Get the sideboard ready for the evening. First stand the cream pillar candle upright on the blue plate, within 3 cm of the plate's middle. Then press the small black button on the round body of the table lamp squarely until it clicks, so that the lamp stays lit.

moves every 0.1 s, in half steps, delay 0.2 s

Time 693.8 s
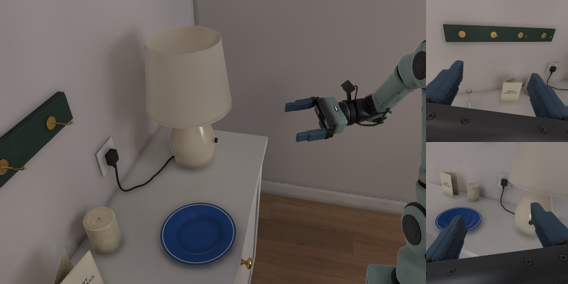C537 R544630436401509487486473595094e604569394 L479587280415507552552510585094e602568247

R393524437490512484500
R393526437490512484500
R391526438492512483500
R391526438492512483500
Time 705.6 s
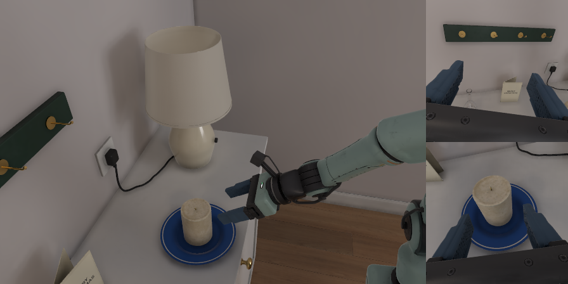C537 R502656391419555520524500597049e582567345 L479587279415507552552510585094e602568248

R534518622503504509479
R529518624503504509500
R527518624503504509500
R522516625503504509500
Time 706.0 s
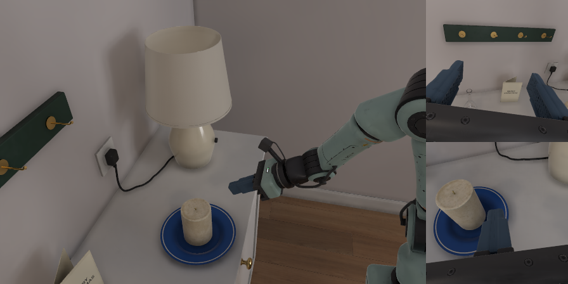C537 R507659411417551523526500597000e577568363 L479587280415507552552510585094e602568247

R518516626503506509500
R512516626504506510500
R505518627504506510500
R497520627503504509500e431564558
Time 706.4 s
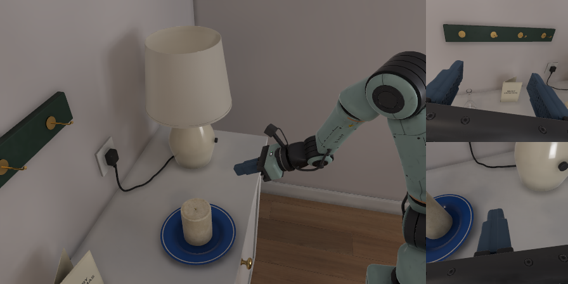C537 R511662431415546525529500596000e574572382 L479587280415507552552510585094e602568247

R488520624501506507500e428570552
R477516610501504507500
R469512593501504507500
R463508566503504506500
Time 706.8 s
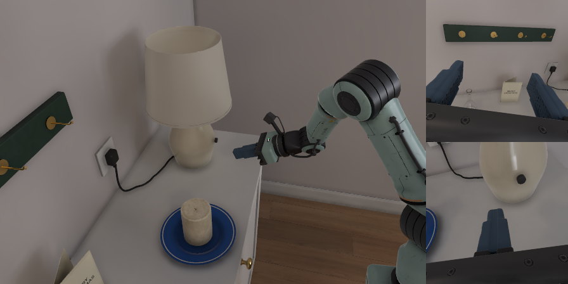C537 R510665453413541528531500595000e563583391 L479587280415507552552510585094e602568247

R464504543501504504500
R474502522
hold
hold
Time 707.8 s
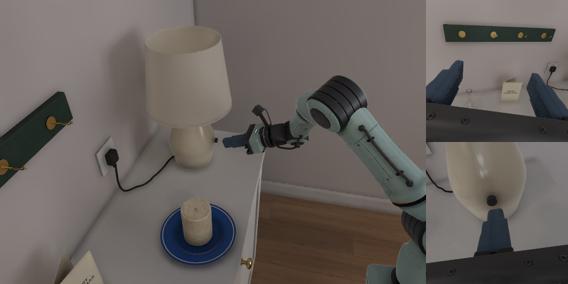C537 R503666464413538530533500594000e558590395 L479587279415507552552510585094e602568247

R487500504
R487500504
R489500503
R489500503
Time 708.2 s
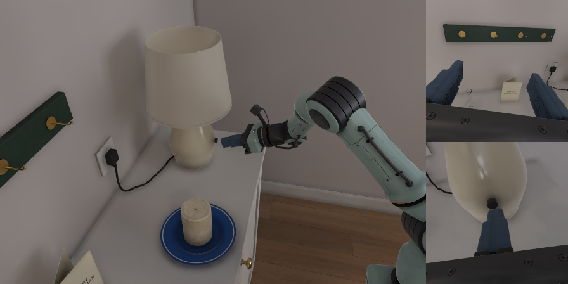C537 R501666465413538530533500594000e557590395 L479587279415507552552510585094e602568247

R489500503
R491500503
R493500501
R494500503
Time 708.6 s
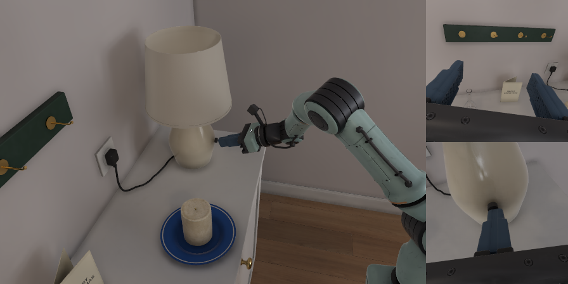C537 R499666465413538530533500594000e556591395 L479587279415507552552510585094e602568247

R493500501
R491500503
R500500500
hold
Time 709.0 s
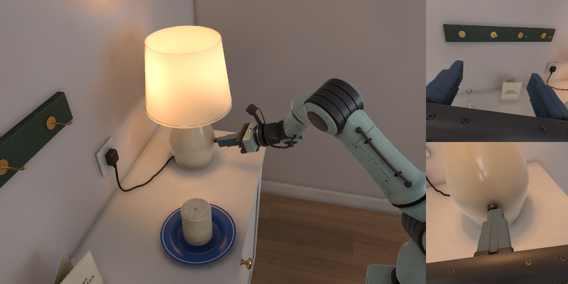C537 R498666466413538531533500594000e556591395 L479587279415507552552510585094e602568247

hold
hold
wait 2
R511500497
R521500493
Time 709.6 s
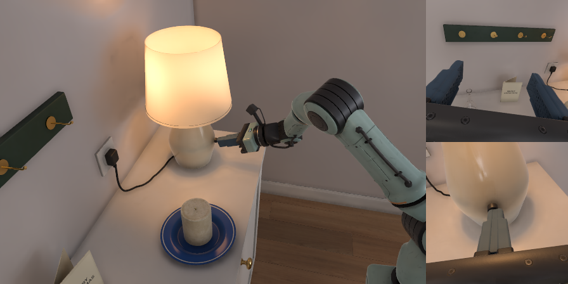C537 R498666466413538530533500594000e556591395 L479587279415507552552510585094e602568247

R523500495
hold
R504500499
hold
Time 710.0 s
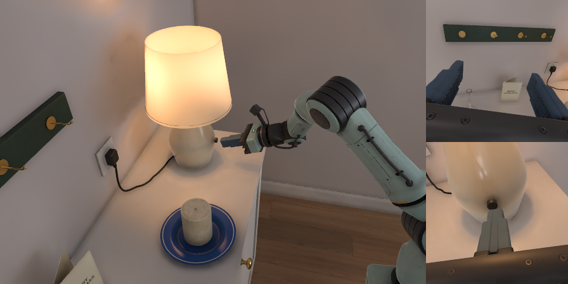C537 R501666465413538530533500594000e558590395 L479587279415507552552510585094e602568247

hold
R524494494500502500540
R548486487499502496540
R580466482497508489540e566436482
R592452478493512481540e600414471
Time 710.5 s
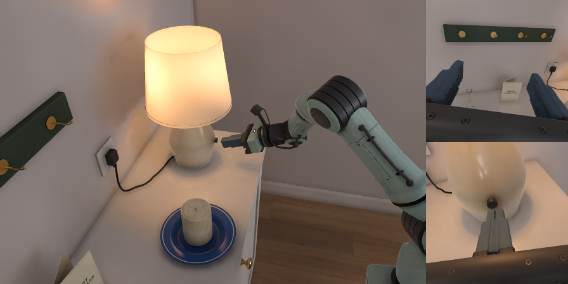C537 R503666464413538531534500594030e560588395 L479587280415507552552510585094e602568247

R590448478492512480539e618412470
R577454482491512481500e621426476
R563464487492510486500e597446477
R550470491493508487500e560464470
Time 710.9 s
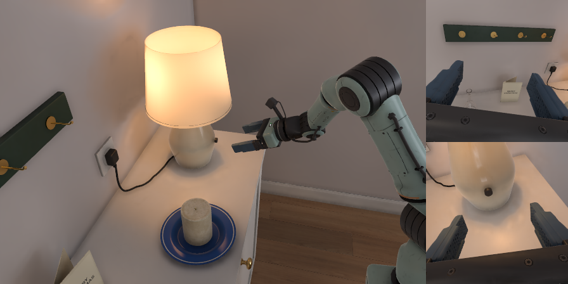C537 R518658461419547535539499592094e577574390 L479587279415507552552510585094e602568247

R537476492496506490500e522478465
R521484493
hold
hold
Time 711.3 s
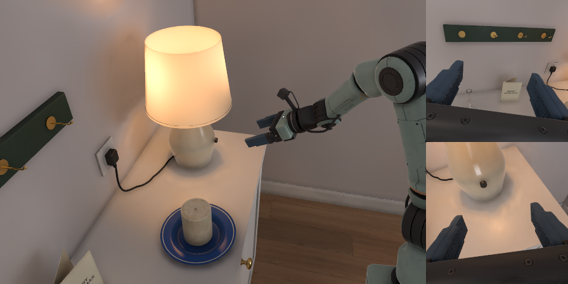C537 R526653459424554537543500590094e584569385 L479587279415507552552510585094e602568247

hold
hold
hold
hold
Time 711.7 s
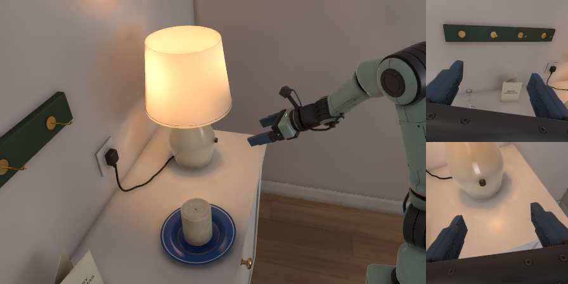C537 R527653459424554537544500590094e584569385 L479587280415507552552510585094e602568247

hold
hold
hold
hold
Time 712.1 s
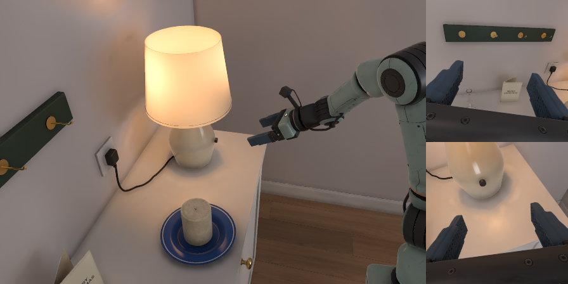C537 R527652459424554537544500590094e584569385 L479587280415507552552510585094e602568247

hold
hold
hold
hold
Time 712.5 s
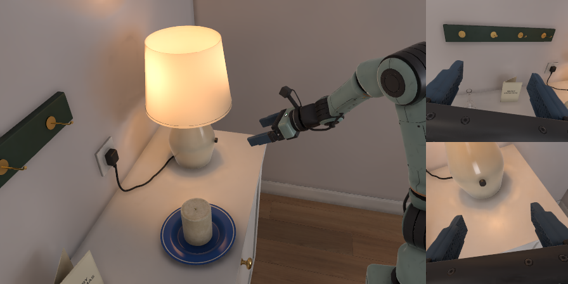C537 R527652459424554537544500590094e584569385 L479587279415507552552510585094e602568247

done
